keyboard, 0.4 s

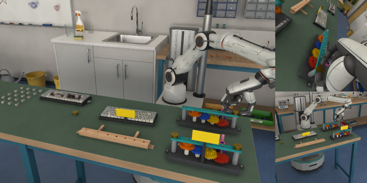R 457 570 993, 1 100 0, -89 1 45, 13, tips 26 41 155, 25 87 157, 9 64 89, -15 61 80, -31 59 72. Base. Camera 1513, 0 41 91, 100 0 0

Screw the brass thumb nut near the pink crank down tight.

> a2 f1 q21 z6 thumb -1 -5 0 index -1 5 0
